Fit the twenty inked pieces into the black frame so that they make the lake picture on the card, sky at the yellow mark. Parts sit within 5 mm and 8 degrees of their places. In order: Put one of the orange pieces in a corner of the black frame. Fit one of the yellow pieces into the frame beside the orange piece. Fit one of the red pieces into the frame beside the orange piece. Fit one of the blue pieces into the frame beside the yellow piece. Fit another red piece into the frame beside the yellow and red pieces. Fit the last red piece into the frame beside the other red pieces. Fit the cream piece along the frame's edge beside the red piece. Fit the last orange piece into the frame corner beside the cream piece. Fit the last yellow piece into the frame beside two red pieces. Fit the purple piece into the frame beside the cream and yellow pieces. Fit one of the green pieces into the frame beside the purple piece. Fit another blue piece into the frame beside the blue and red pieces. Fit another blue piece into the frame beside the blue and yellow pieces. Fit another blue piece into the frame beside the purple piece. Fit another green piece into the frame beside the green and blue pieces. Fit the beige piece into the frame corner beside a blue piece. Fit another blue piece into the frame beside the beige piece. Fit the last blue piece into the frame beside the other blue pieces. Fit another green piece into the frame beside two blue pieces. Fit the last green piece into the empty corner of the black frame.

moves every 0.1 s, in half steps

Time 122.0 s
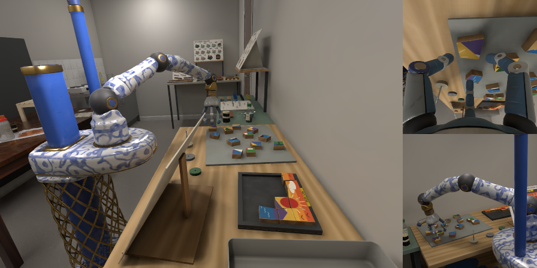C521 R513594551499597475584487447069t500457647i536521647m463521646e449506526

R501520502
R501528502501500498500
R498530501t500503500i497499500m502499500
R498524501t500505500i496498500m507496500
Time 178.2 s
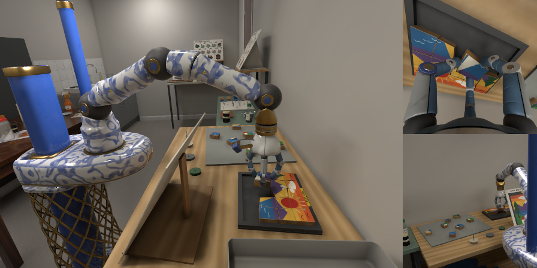C521 R546592394501600500524500597043t500472646i526515646m474515646e471506418

R502510479499460498500
R503508489499474498500
R501506496500486500500
hold
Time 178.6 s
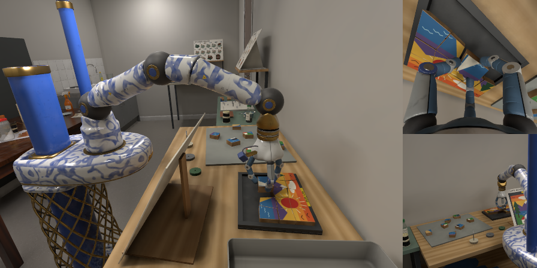C521 R546594391502600500502500600043t500472646i526515646m474515646e471509415

hold
hold
R500500500
R500502500
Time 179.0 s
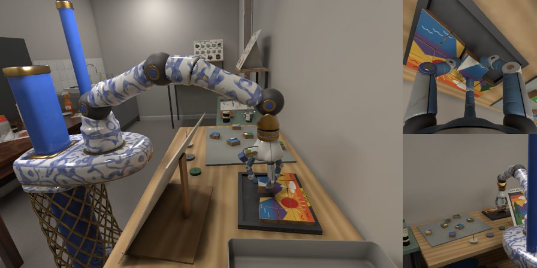C521 R546595391501600500502500600043t500472646i526515646m474515646e471509415

R498508501498500499500i490497497
R498516501498502499500
R498518501
R500516500
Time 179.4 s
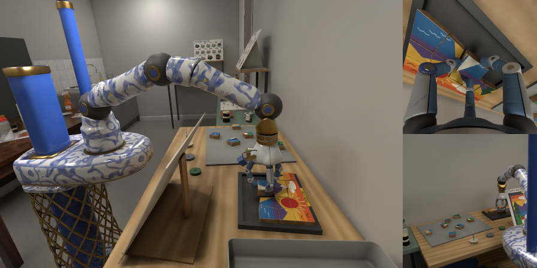C521 R546598391502600499503501600043t500473646i526515646m474515646e472509415

R505508496
R509504495497500497500
R504510499486500481500
R493512506479500464500
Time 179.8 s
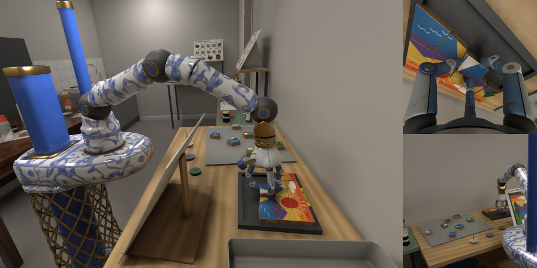C521 R547601390512599492503507600043t500473646i527515646m474516646e471507416

R488506510480500466500
R491504507487500477500t500503499i493497498m505498499
R498504501493500490500t500501500i498499500m502499500
R501502496497500497500t500499500i501500500m500501500
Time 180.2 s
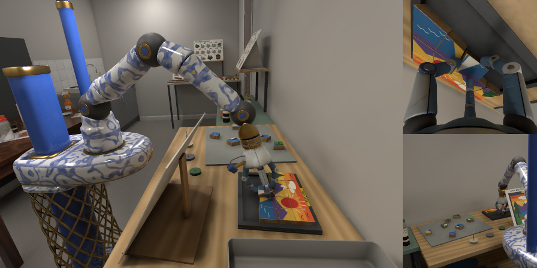C521 R546601391526595484505515599044t500473646i527516647m474516646e466495420

Rt500498500m499501500
Rt500498500i501501500m498501500
Rt500497500i501501500m497501500
Rt500493500i504503500m495502500
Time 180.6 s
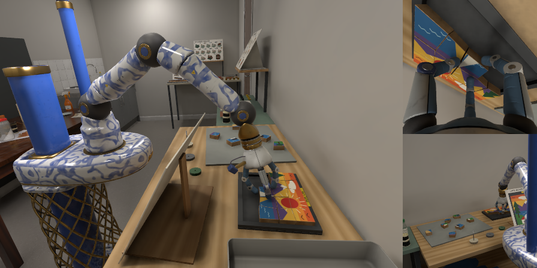C521 R546601390527595484505515599048t500470646i529517647m472517646e466495420

Rt500492500m494503500
Rt500495500i502501500m494503500
R500498500m497501500
R500492500m501499500
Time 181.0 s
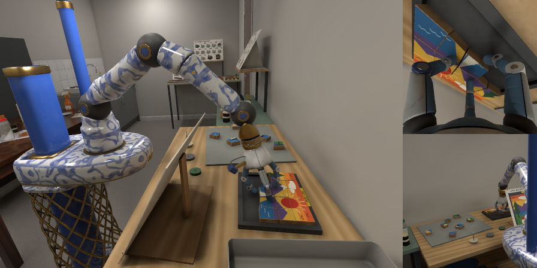C521 R546601390526595484505515599059t500463646i532518647m467519646e466495420

R501482502
R498472509
R495466520t500498500i502501500m499501500
R490468544501502502500
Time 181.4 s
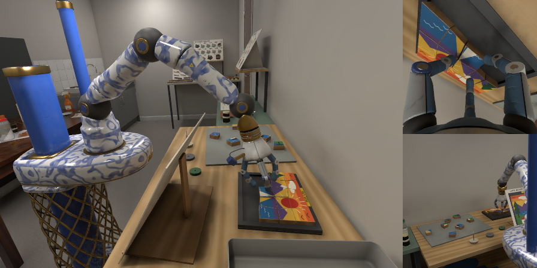C521 R546595394527595484505515599059t500463646i532518647m468519646e464492422

R483476571503504503500
R479482593504506505500
R474484607504508507500
R473486616504510507500
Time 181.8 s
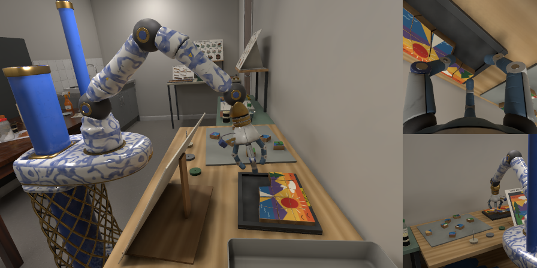C521 R541591415523596485510513599061t500462646i534519647m467519646e462484433

R471488618505512509500
R472492620505512509500
R472494620504510507500
R471494623504510507500
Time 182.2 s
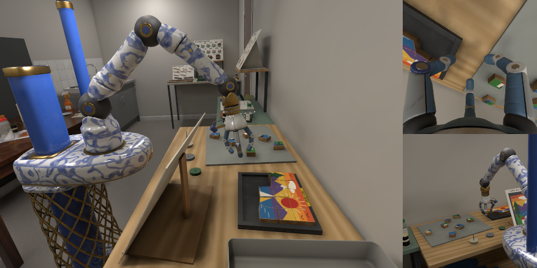C521 R534589442517598487518510598061t500462646i534519647m467520646e459480447

R471494623507510509500e490496561
R472496620507510509500
R472498620506510507500
R472498620506512507500
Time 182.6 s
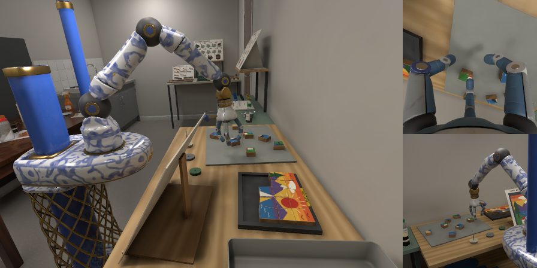C521 R527589470511599490526507596061t500462646i534519647m467520646e457479461

R472500620506512507500
R472502620506510507500
R472504620506510507500
R473504618505510505500
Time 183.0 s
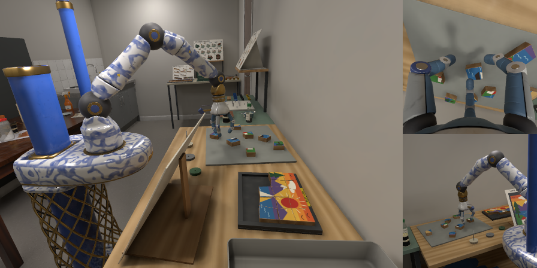C521 R521589497505600493534505594061t500462646i534519647m467520646e456482472

R474508612507510504500
R476508598508510506500
R480510583508510506500
R485512563507510504500
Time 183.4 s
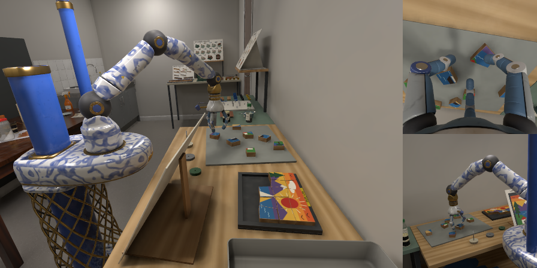C521 R516591518501600498541502591061t500462646i534519647m467520646e457487481

R488514547505508503500
R494512529
R496510516502502499500
R497506505
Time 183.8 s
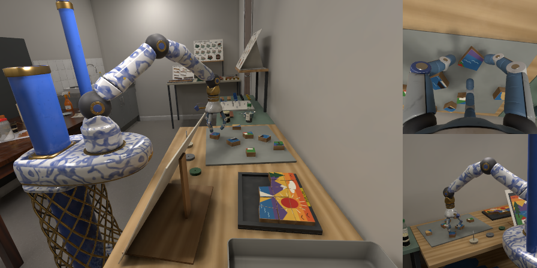C521 R515594524500600500544500590061t500462646i534519647m467520646e457490484

hold
hold
R502512501
R502524501
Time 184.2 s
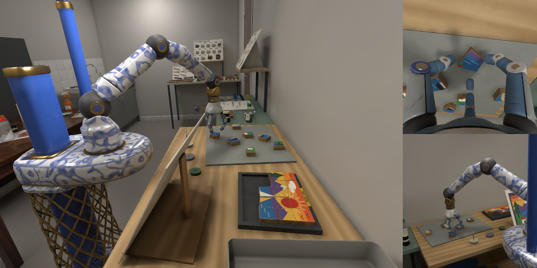C521 R515596524500600500544500590061t500462646i534519647m467520646e458491485

R502530501502502501500
R500530500t500502500i497499500m502499500
R500524500500500500500t500508500i493496500m506496500
R498516501t500511500i490494500m509494500
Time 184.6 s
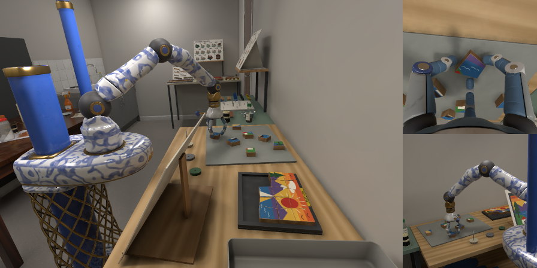C521 R515602525499600500544500590052t500466646i530517647m470517646e460494486

Rt500505500i496498500m504498500
R499502498t500502499i495497498m504497499
Rt500503499i492496497m507496498
Rm508496498
